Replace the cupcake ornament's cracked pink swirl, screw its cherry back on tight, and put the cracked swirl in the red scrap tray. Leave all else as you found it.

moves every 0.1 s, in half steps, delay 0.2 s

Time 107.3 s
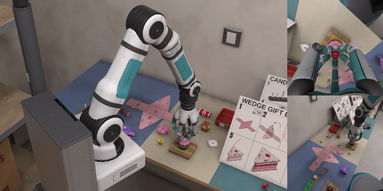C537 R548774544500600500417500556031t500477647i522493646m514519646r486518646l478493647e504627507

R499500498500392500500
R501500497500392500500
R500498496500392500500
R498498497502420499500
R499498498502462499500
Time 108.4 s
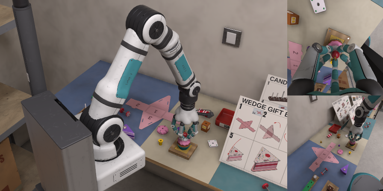C537 R548774544500600500411500454028t500479647i520494646m513518646r487518646l479493647e504627507

R498498497500508500500t500505500i496501500m498496500r502496500l505502500
R498500497500544500500t500505500i495501500m501500500r499500500l503501500
R499500498500582500500t500502499i497501499m498497499r502498499l504501498
R499500498500602500500t500505496i492503495m494493495r505493495l509502494
R499500498500608500500t500508494i488505492m491488492r508488492l513504492
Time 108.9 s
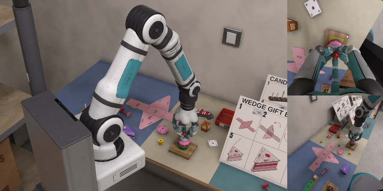C537 R548774544500600500401500484023t500483648i517494647m512517647r488517647l483495647e504627507

R499500498500610500500t500509495i487505492m491488492
R501498497500608500500m491489493
R501498497500608500500i488505493r507489494l512504493
R501498497500608500500
R499498498500608500500
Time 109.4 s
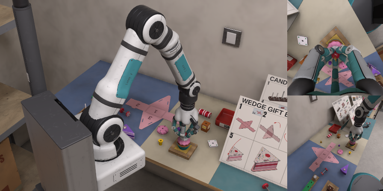C537 R548775543500600500433500574020t500484646i516494646m511515646r489515646l484494646e504628507

R499498498502608499500
R499498498502608499500
R499498498501608502500
R501498497501608502500
R501500497500608500500
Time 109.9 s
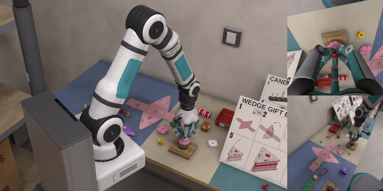C537 R548775544500600500535500594020t500484646i516494646m511515646r489515646l484494646e504627507

R499500498500608500500
R499498498500608500500
R501498497500608500500
R501500497500608500500i488506493r508489493l512505493
R501500497502608499500
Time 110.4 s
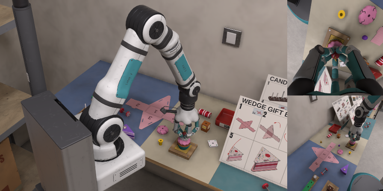C537 R548775544500600500595500531020t500484646i516494646m511515646r489515646l484494646e504628507

R501500497502608499500
R501500497500608500500
R499500498500608500500
R499500498500608500500
R501498497502608499500
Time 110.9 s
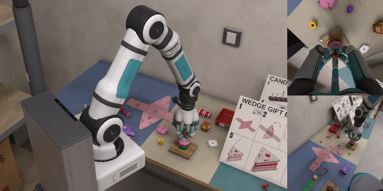C537 R548775544500600500578500437020t500484646i516494646m511515646r489515646l484494646e504628507

R501498497502608499500
R498500497500608500500
R498500497500608500500
R501498497500608500500
R501498497500608500500
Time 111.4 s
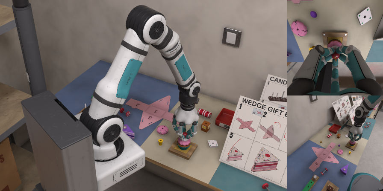C537 R548775544500600500490500401020t500484646i517495646m511516646r490515646l484495646e504628507

R499498498500582500500t500508496i488507493l511506494
R498498497500538500500
hold
R501498497502500499500
hold
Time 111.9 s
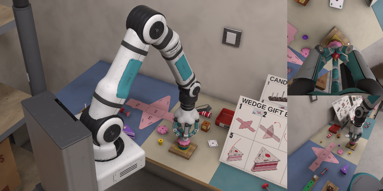C537 R548775543500600500438500422020t500484646i517495646m511516646r489515646l484495646e504628507

R501498497500500500500t500507496i489506493r507489493l511505494
Rt500503498i495503497m496495497r504495497l505502497
Rt500499500i499500500m500500501r500500501l500501500
Ri501500500m500501500r500501500l499500500
Rm500501500r500501500
R499500498t500499499i501500499m501501499r500501499l499500499
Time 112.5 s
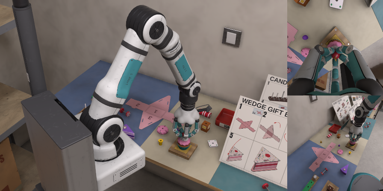C537 R548775544500600500438500422024t500482646i518494646m511517647r488517647l482494647e504628507

Ri501500499r499501499
R498498497500474500500t500497500i503499500m502502500r498502500l497499500
R500498496500430500500r498502500
R501498497500402500500i502500500m501501500r499501500
R501498497500394500500t500498500i501500500
R499498498502394499500
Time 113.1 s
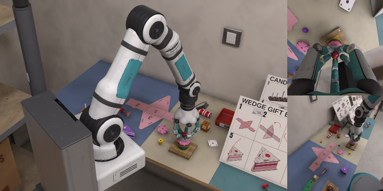C537 R548775543500600500476500403029t500479646i521493646m513519647r487519646l479493646e504628507

R499498498502394499500t500498500l499500500
R499498498500392500500
R501500497500392500500
R501500497500392500500
R500498496500394500500
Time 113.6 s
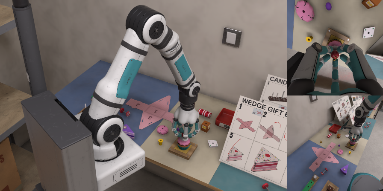C537 R548775544500600500568500426030t500477646i521494646m513519646r487519646l478493646e504628507

R499498498500394500500
R499498498500392500500
R499498498500392500500
R501498497500394500500
R501498497500394500500
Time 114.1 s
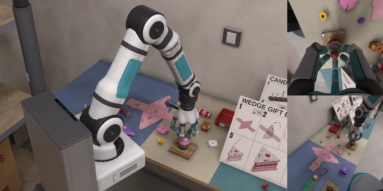C537 R548775544500600500597500526030t500477646i521494646m513519646r487519646l478493646e504628507

R499498498500392500500
R499498498500392500500
R499500498500392500500
R501500497500394500500
R500498496500424500500
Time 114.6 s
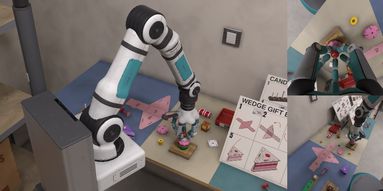C537 R548775544500600500532500595030t500477646i521494646m513519646r487519646l478493646e504628507

R500498496500466500500
hold
hold
R499498498t500499500
R499498498500502500500t500503500i497501500m498497500r501497500l504501500
Rm498496500r502497500
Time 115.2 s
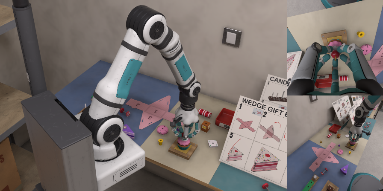C537 R548775543500600500508500600031t500477646i521494646m513519646r487519646l478493646e504628507

R499498498500506500500i496501500l505501500
R499498498500538500500t500503501i496501500m498496500r502497500l505501500
R501498497500574500500t500503501i501499500m497496500r502497500l503501500
R501500497502592499500t500504500m499500500r502497500l500500499
R501500497502596499500t500501499i498501499m498498499r500499499l504501498
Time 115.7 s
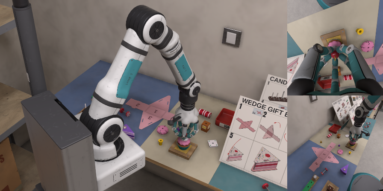C537 R548775543500600500535500594022t500481647i519494647m511515647r489515646l482495648e504628507

R499500498500596500500t500505497i491504496m495494496r503495497l509502496
R499500498500594500500t500508495i487505494m492489493r506491494l514504493
R499500498500594500500t500510495i486505493m491487492r508489493l515504492
R501498497500596500500m491488492l515504492
R501498497500596500500
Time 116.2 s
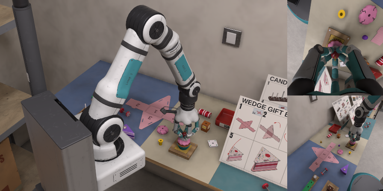C537 R548775544500600500594500533020t500482646i517494646m510514647r490514646l483495647e504628507

R499498498502596499500
R499498498502594499500
R499500498501594502500
R501500497501590502500
R501498497500584500500
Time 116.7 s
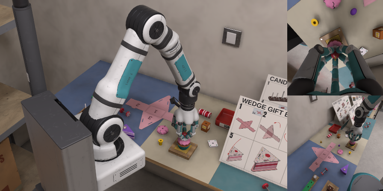C537 R548775544500600500586500449019t500482646i517494646m510514647r490514646l483495647e504628507

R501498497500582500500
R499500498500580500500r505489494
R499500498500570500500
R501500497502558499500
R501498497502554499500
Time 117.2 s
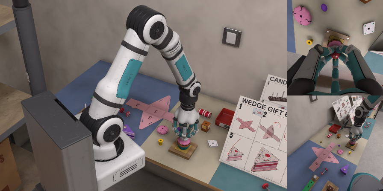C537 R548775544499600500530500405019t500482646i517493646m511514646r491515646l483496647e504628507

R500498496500552500500
R501500497500538500500
R501500497500526500500i487508492m488490492r503488494l514501493
R501500497500520500500
R501500497500518500500
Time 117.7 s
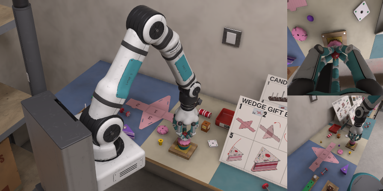C537 R548775544500600500491500400019t500482646i517493646m512513646r491515646l483497646e504628507

R499500498500518500500m487491492l515500493
R499500498500518500500
R501500497500518500500
R501498497500518500500i488508493r502487494l515499493
R501498497500518500500
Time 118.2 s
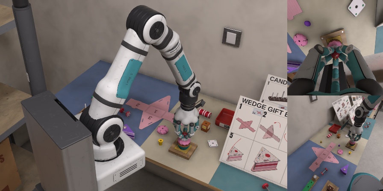C537 R548775544500600500475500403020t500482646i517493646m512513646r491515646l483496647e504628507

R501500497500518500500
R501500497502518499500i488509493m486492492l515498493
R501498497502522499500
R500498496500534500500
R501500497500542500500
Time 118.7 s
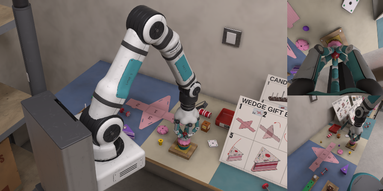C537 R548775544500600501457500410020t500482646i517493646m512513646r489514646l483496647e504628507

R499500498500530500500m485493492l516497493
R498498497500514500500
hold
Rl516495492
Rt500507496i492506495m488495494r503491495l513497494
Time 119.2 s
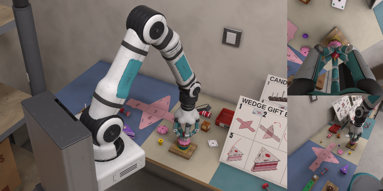C537 R548775544500600500442500419019t500482646i516493646m512513646r489514646l483496647e504628507

Rt500502499i497502499m496498499r501497499l504499499
Rt500499500i501500500m500501500r499500500l499500500
Rm500501500
Rt500499500r499500500
Ri501500500m500501500r500501500l500499500
Rt500497500i503500500m501503500r499502500l498498500
Rm501503499r498502499
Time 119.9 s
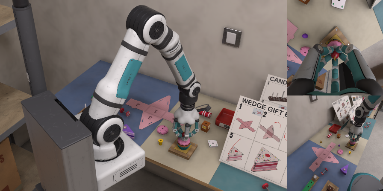C537 R548775543500600500441500419024t500480647i518492646m513514647r488516647l480496648e504628507

R501496497t500499499r499501499
R501474497t500500499m501502500r499501500l498499500
R498452501499498498500t500500501m500502500l499499499
R490446511499490498500t500499501
R480456521500482500500i501501500m499501500l500499499
R468472540501474502500l500499500
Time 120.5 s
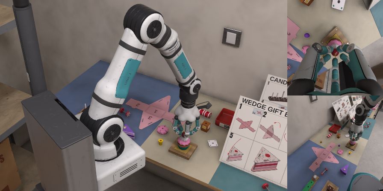C537 R548768544501600500442500418029t500478647i520492646m514518646r487518646l478494647e499624504

R459488556500468500500
R455498560500466500500
R455502558500466500500
R458510554501466502500
R459520551501466502500r500501501
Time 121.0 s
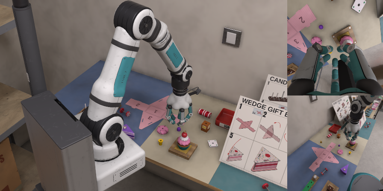C537 R538764557501600500466500406029t500477647i521493646m513518646r487518646l478493647e494624508

R462530549501468502500
R465542542501466502500
R473556533503466501500
R480564524502468499500
R488566514502472499500
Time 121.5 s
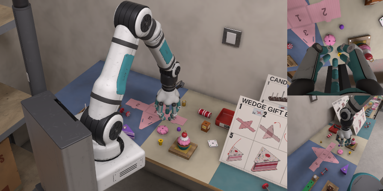C537 R528774571500600500500500400030t500477647i521493646m513518646r487519647l478493647e495630520

R493558507502476499500
R497538499501486502500
R501516497
R501504497
R499500498502500499500
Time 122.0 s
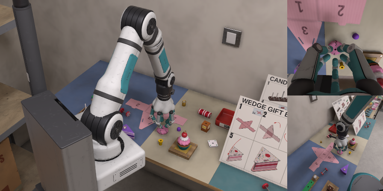C537 R526787574500600500517500401030t500477647i521493646m513518646r487519647l478493647e499637528

hold
hold
Rt500496499i497501500m502502500r498502500l503501500
Ri494502497l506502497
hold
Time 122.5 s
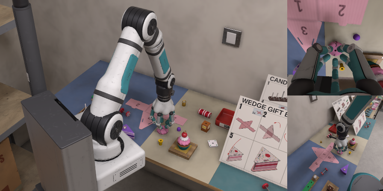C537 R526787574500600500517500401031t500476647i521493646m514519646r486519647l479493647e499637528

Rt500496499i494502497m501502499r498502499l506502497
R501498497t500495500i494502497m501502500r499502500l506502497
Rt500494501i495502497m501502500r499502500l506501497
Rt500493501i495502497m501502500r499502500l505501497
Rt500493501i495502497m501502500r498502500l505502497
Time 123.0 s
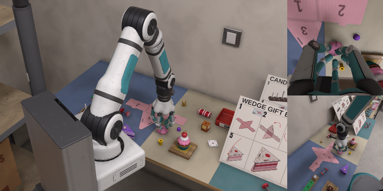C537 R526787574500600500517500401042t500468646i511497641m516522646r484522647l489496642e499637528

Ri495501496m502502499l505502496
Rt500497500i495501497m502502500r498502500l505502497
Ri495501496m502503500r499502499l505502496
Ri495501497m502504501r499502500l505501497
Ri495501497m502504501r499502500l505501497
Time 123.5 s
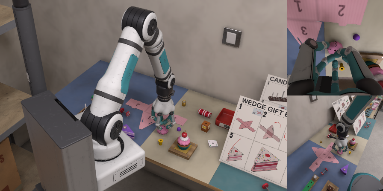C537 R526787574500600500517500401051t500461647i506498638m518525645r482525646l493499638e499637528

R501508497i495501496m503503501r498503500l505501496
R502518496m503503500
R502524496m502503500r498503500
R501522497i495501496m502503500r498503500l505501496
R499518498m502504500r498503500
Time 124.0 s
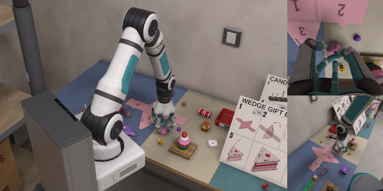C537 R526791574500600500517500401057t500461647i506499637m521529646r480528646l494499637e500639530

R498512497m503504500r498503500
R500506496m503504500r497504500
hold
Rr498503500
R499498498
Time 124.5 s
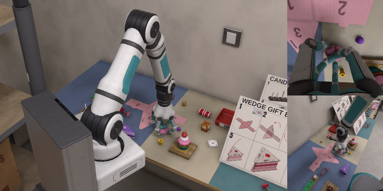C537 R526794574500600500517500401066t500461647i506500637m525535646r476533646l494500637e501641532

Rt500503501m499498501r502498501
Rr502498501
Rt500503501
Rt500503501m498498501r501498501
Rt500504501m498498501r501498501
Rr501498501
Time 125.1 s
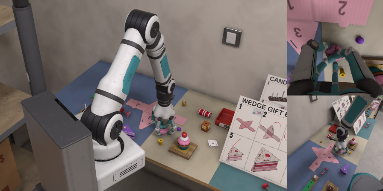C537 R526794574500600500517500401060t500465648i506500637m524533648r477531648l494500637e501641532

Rt500504501m499498501r501498501
Rt500504500m499498500r502498500
Rt500505500m499498500r502498500
Rt500505500m498498500r501498500
Rt500505500
